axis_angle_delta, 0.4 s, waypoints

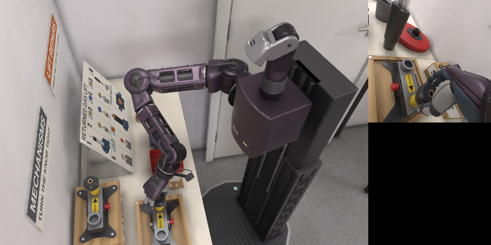R 420 -2 128, 0 0 -100, 94 35 -1, 42, tips 13 8 105, 21 62 105, 2 64 105, -8 34 49, -18 34 44. Base. Camera 541 494 1190, -25 -57 -78, -91 41 -1

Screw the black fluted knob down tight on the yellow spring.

position: 0.1 0.1 -0.1; rotation: 0.00 -0.01 -1.00 23.9; gripper: 2.7; thumb: 0.4 4.8 -1.8; index: -0.3 -2.3 -0.7; middle: 0.2 -2.5 -1.0; ring: 0.0 0.0 0.0; little: 0.0 0.1 -0.1
base: 0.0 0.0 0.0
